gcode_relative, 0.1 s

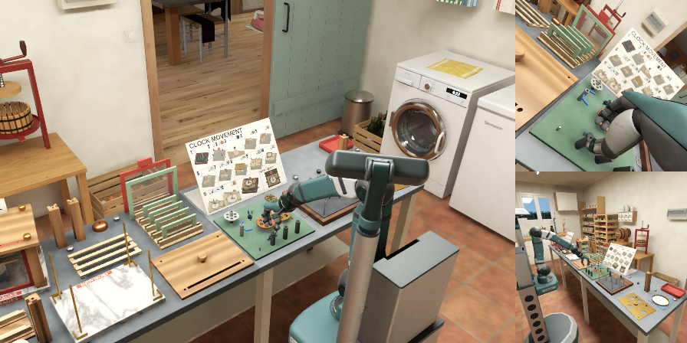R 478 -14 94, 0 0 -100, 100 -7 0, 28, tips 15 25 124, 22 68 125, 4 69 126. Base. Camera -564 889 1186, 66 -53 -53, -61 -80 3

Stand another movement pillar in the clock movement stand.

G91 G1 X-1.1 Y-2.2 Z-8.1 A0.1 B-0.1 C-0.4 S28.6
